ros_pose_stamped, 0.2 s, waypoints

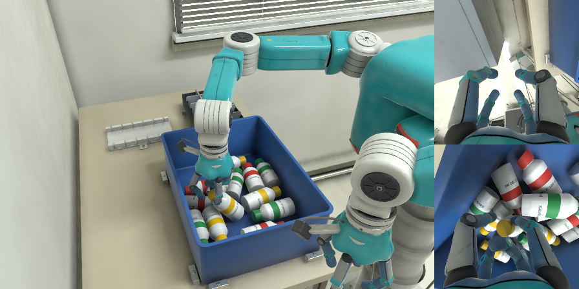R 527 -222 100, 0 1 -100, -96 28 0, 1, tips 0 -31 123, 18 0 127, 0 -17 79, -19 0 127. L 483 123 200, -1 1 -100, 27 -96 -1, 43, tips 0 28 123, 28 0 123, 0 -28 123, -28 0 123. Base. Camera 818 296 693, -40 -69 -60, -86 50 -1
right_pose: {position: {x: 0.5267, y: -0.2215, z: 0.1001}, orientation: {x: -0.599, y: 0.801, z: 0.003, w: 0.003}}
right_gripper: {position: 0.0008}
right_thumb: {thumb_x: 0.0000, thumb_y: -0.0312, thumb_z: 0.1231}
right_index: {index_x: 0.0183, index_y: 0.0000, index_z: 0.1269}
right_middle: {middle_x: 0.0000, middle_y: -0.0170, middle_z: 0.0794}
right_ring: {ring_x: -0.0186, ring_y: 0.0000, ring_z: 0.1270}
left_pose: {position: {x: 0.4826, y: 0.1230, z: 0.2002}, orientation: {x: -0.991, y: -0.137, z: 0.006, w: 0.005}}
left_gripper: {position: 0.0427}
left_thumb: {thumb_x: 0.0000, thumb_y: 0.0281, thumb_z: 0.1230}
left_index: {index_x: 0.0278, index_y: 0.0000, index_z: 0.1231}
left_middle: {middle_x: 0.0000, middle_y: -0.0280, middle_z: 0.1233}
left_ring: {ring_x: -0.0281, ring_y: 0.0000, ring_z: 0.1230}
base: {forward: 0.0000, left: 0.0000, turn_left: 0.000}

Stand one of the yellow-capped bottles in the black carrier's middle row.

right_pose: {position: {x: 0.5166, y: -0.2186, z: 0.1266}, orientation: {x: -0.598, y: 0.801, z: 0.003, w: 0.002}}
right_gripper: {position: 0.0007}
right_thumb: {thumb_x: 0.0000, thumb_y: -0.0319, thumb_z: 0.1231}
right_index: {index_x: 0.0097, index_y: 0.0000, index_z: 0.1240}
right_middle: {middle_x: 0.0000, middle_y: -0.0169, middle_z: 0.0794}
right_ring: {ring_x: -0.0100, ring_y: 0.0000, ring_z: 0.1240}
left_pose: {position: {x: 0.4821, y: 0.1231, z: 0.2006}, orientation: {x: -0.991, y: -0.137, z: 0.006, w: 0.005}}
left_gripper: {position: 0.0423}
left_thumb: {thumb_x: 0.0000, thumb_y: 0.0279, thumb_z: 0.1230}
left_index: {index_x: 0.0281, index_y: 0.0000, index_z: 0.1230}
left_middle: {middle_x: 0.0000, middle_y: -0.0281, middle_z: 0.1233}
left_ring: {ring_x: -0.0280, ring_y: 0.0000, ring_z: 0.1231}
